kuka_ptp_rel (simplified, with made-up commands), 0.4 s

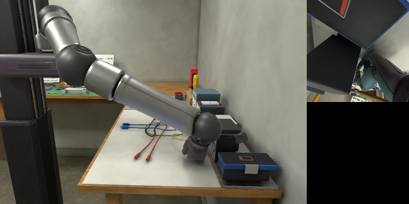R joints 58 111 75 48 135 -78 -107, 574 -112 47, 8 100 -5, -8 -5 -100, 0, tips 16 37 106, 19 52 108, 7 45 63, -10 42 56, -22 41 51. Torso joints 851. Base. Camera 439 -809 377, -3 96 -27, 100 3 0

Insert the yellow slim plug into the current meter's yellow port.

PTP_REL {A1 -0.64, A2 0.03, A3 0.21, A4 -0.80, A5 0.12, A6 -0.20, A7 -0.10}
